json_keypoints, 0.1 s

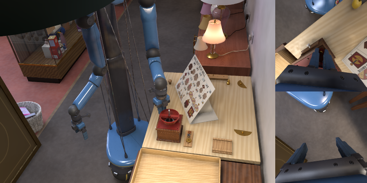R 132 -449 726, 0 0 -100, 98 22 0, 94. L 482 6 925, 0 -1 -100, 2 100 -1, 18. Base. Camera 1556 -715 2111, -70 37 -61, 53 84 -10
{"right": {"points": [131.7, -448.6, 846.0, 76.1, -461.6, 726.0, 187.3, -436.4, 726.0]}, "left": {"points": [482.3, 6.9, 1045.0, 482.4, 24.4, 924.7, 481.6, -13.3, 925.2]}, "base": [0.0, 0.0, 0.000]}

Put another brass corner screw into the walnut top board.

{"right": {"points": [131.6, -448.6, 846.0, 76.0, -461.6, 726.0, 187.2, -436.4, 726.0]}, "left": {"points": [481.2, 8.7, 1068.5, 481.3, 26.1, 948.3, 480.5, -11.5, 948.7]}, "base": [0.1, 0.0, 0.000]}
